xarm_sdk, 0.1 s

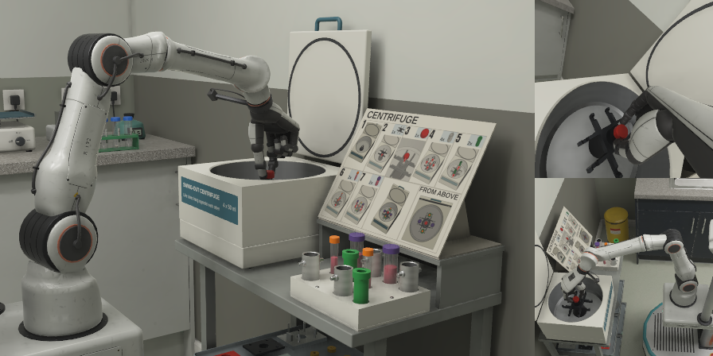R 678 193 201, 0 0 -100, 88 48 0, 19, tips 19 39 176, 23 96 178, 10 63 99, -14 58 88, -31 58 80. Base. Camera -341 -1316 531, 55 81 -19, 83 -56 0
arm.set_servo_cartesian([678.3, 192.7, 200.6, 179.9, 0.0, 118.7])
arm.set_gripper_position(119)
arm.move_thumb(19.3, 39.2, 175.7)
arm.move_index(23.5, 95.6, 177.8)
arm.move_middle(9.7, 63.4, 98.9)
arm.move_ring(-14.2, 58.5, 88.2)
arm.move_little(-31.0, 57.7, 79.6)
base.move(0.0, 0.0, 0.0)

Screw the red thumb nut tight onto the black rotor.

arm.set_servo_cartesian([678.3, 192.6, 200.5, 180.0, 0.1, 118.6])
arm.set_gripper_position(64)
arm.move_thumb(1.8, 46.3, 175.8)
arm.move_index(40.5, 88.4, 177.9)
arm.move_middle(9.7, 63.3, 98.5)
arm.move_ring(-14.2, 58.5, 88.4)
arm.move_little(-30.3, 57.8, 79.2)
base.move(-0.1, 0.0, 0.0)
